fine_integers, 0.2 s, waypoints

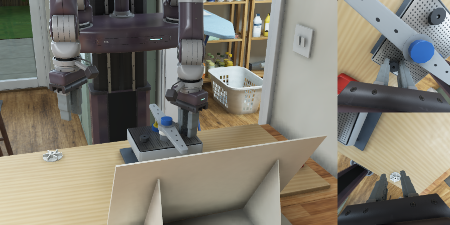R 433 -242 1056, -1 0 -100, 73 -68 -1, 34. L 495 66 993, 0 -1 -100, -89 -46 0, 23. Base. Camera 1502 -314 1519, -87 28 -40, 30 95 2
43289,-24189,105611,-28784,-12447,126,3400,49484,6558,99298,26845,-16263,89,2310,0,0,0

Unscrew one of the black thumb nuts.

43285,-24176,105612,-28785,-12446,124,3400,49507,6606,99410,29911,-9572,74,0,7,-7,-1
